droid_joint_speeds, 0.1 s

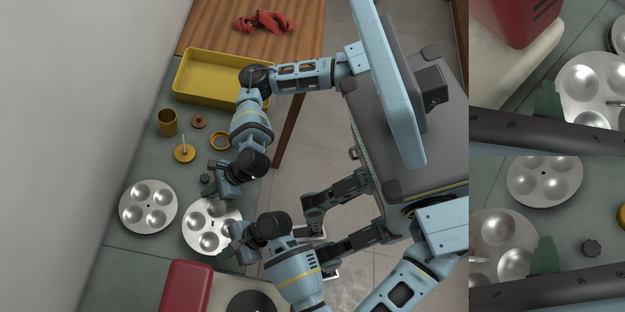R joints 94 21 -79 106 -149 90 75, 567 -45 73, 64 1 -77, 6 -100 4, 0. L joints 93 37 -80 117 -148 91 83, 550 150 68, 63 9 -77, 12 -99 -1, 0. Torso joints 410. Base. Camera 627 397 1107, -14 -47 -87, -98 18 6

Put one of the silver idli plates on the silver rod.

[-0.01, 0.02, -0.23, -0.11, -0.07, -0.22, 0.13, 1.00, -0.15, -0.02, -0.11, -0.12, -0.20, -0.16, 0.05, 1.00, -0.002, 0.000, 0.000, 0.00]
